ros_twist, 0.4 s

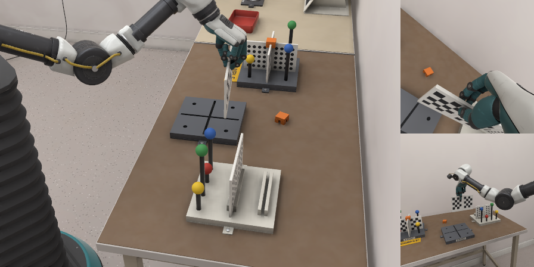R 607 -440 250, -5 0 -100, 63 -77 -3, 0, tips 16 37 124, 28 51 124, 8 53 125, -10 35 62, -21 39 55. Base. Camera -172 -1318 901, 48 63 -60, 78 -62 -3

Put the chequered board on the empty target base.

twist: {linear: {x: 0.036, y: 0.186, z: -0.136}, angular: {x: 0.00, y: 0.00, z: 0.00}}
gripper: {position: 0.000}
thumb: {thumb_x: 0.000, thumb_y: 0.000, thumb_z: 0.000}
index: {index_x: 0.000, index_y: 0.000, index_z: 0.000}
middle: {middle_x: 0.000, middle_y: 0.000, middle_z: 0.000}
ring: {ring_x: 0.000, ring_y: 0.000, ring_z: 0.000}
little: {little_x: 0.000, little_y: 0.000, little_z: 0.000}
cmd_vel: {linear: {x: 0.000, y: 0.000}, angular: {z: 0.000}}
